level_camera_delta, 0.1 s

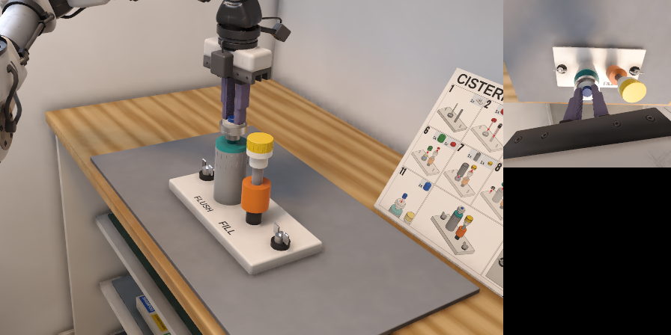R -3 397 935, 0 100 0, 73 -1 -69, 18. Base. Camera 595, 3 47 88, 100 -7 0

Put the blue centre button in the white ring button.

R501500500500500500513 B500500500
